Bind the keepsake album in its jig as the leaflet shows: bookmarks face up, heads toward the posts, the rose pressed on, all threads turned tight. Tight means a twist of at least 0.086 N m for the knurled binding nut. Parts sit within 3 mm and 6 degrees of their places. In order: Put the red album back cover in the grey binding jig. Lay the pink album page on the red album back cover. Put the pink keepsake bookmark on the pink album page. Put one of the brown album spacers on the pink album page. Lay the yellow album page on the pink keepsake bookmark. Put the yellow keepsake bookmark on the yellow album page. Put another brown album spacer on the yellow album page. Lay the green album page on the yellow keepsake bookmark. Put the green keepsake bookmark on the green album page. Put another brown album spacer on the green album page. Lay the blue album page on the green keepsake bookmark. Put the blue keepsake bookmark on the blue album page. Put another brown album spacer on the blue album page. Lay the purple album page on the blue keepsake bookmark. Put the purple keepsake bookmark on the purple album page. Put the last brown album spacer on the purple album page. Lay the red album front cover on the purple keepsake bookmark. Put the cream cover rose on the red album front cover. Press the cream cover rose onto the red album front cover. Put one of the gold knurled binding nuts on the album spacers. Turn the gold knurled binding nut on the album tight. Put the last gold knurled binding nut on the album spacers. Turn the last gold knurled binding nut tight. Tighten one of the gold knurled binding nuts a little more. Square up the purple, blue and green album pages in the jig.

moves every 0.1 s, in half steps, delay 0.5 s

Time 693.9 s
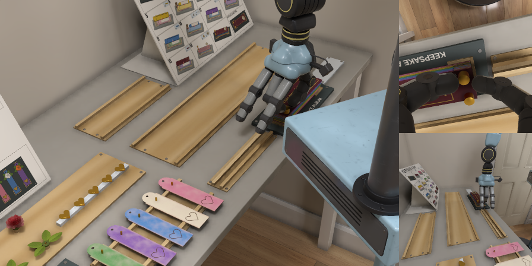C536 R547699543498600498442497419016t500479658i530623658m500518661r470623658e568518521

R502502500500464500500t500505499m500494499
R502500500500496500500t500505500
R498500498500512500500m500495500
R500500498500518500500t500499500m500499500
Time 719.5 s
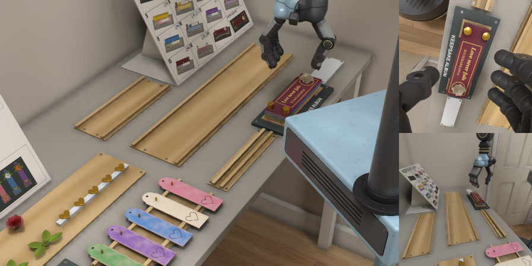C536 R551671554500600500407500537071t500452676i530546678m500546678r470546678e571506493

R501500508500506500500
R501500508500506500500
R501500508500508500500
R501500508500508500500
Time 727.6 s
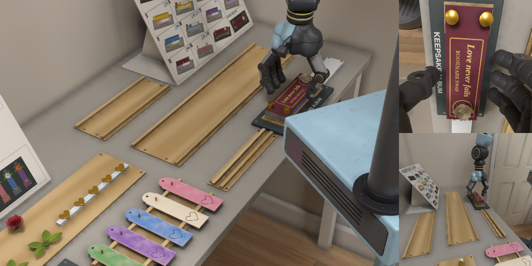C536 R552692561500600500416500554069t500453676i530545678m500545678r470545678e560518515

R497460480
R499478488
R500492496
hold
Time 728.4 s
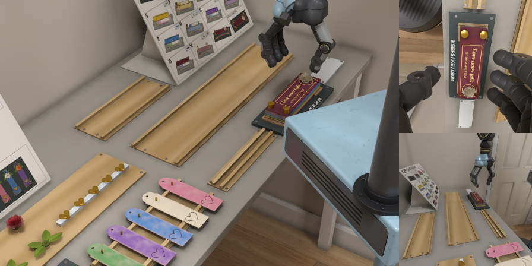C536 R551671552500600500416500554069t500452676i530545678m500545678r470545678e570506492

R500498500
hold
hold
hold
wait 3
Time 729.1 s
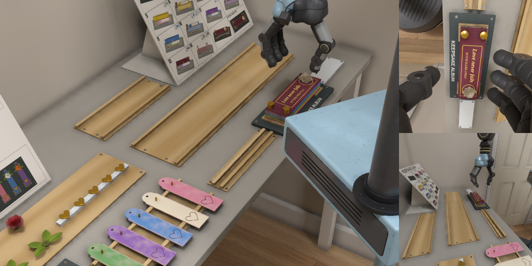C536 R551671552500600500416500554069t500452676i530545678m500545678r470545678e571506491

hold
hold
hold
hold
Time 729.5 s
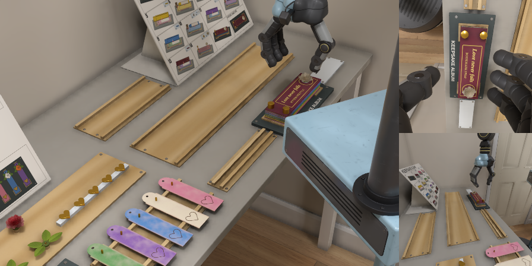C536 R551671552500600500416500554069t500452676i530545678m500545678r470545678e571506491

hold
hold
hold
hold
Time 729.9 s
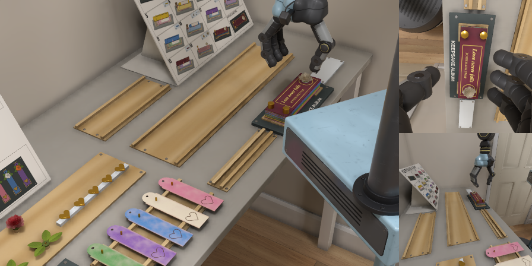C536 R551671552500600500416500554069t500452676i530545678m500545678r470545678e571506491

done
